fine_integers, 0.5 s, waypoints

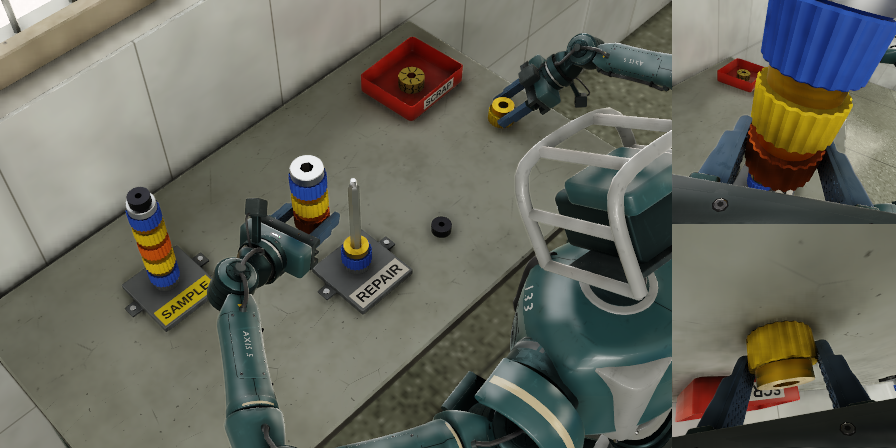R 473 -481 26, 54 46 -70, -65 76 0, 54. L 469 108 283, 10 -96 -27, -99 -11 1, 55. Base. Camera -141 746 1375, 41 -46 -79, -78 -62 -4
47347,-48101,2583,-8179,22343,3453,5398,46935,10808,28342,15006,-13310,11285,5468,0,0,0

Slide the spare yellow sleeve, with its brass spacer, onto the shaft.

47346,-47696,6440,-8168,22337,3456,4406,46888,10825,28543,14985,-13299,11310,4503,-13,-17,-1
